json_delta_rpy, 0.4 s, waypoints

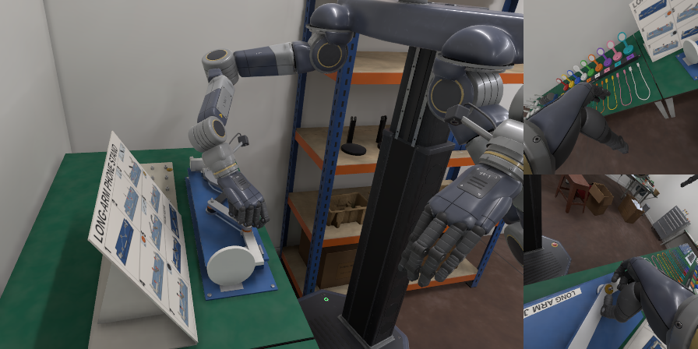R 410 -23 76, 0 0 -100, -42 91 0, 16, tips 17 25 107, 17 68 108, 6 43 74, -10 40 66, -22 40 58. L 337 398 279, 0 0 -100, -100 0 0, 96, tips 15 12 123, 21 -106 124, 4 -106 125, -13 -107 122, -28 -104 102. Base. Camera 781 628 613, -47 -75 -47, -87 50 6

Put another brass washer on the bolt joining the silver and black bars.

{"right": {"position": {"x": 4.7, "y": -48.9, "z": 28.6}, "rotation": {"roll": 0.3, "pitch": 0.2, "yaw": -7.6}, "thumb": {"thumb_x": 0.0, "thumb_y": 0.1, "thumb_z": 0.0}, "index": {"index_x": 0.2, "index_y": -0.2, "index_z": 0.1}, "middle": {"middle_x": 0.0, "middle_y": 0.0, "middle_z": -0.2}, "ring": {"ring_x": 0.0, "ring_y": 0.6, "ring_z": 0.0}, "little": {"little_x": 1.0, "little_y": -0.2, "little_z": 1.2}}, "left": {"rotation": {"roll": 0.1, "pitch": 0.0, "yaw": 0.0}}, "base": {"forward": 0.5, "left": -0.4, "turn_left": 0.0}}
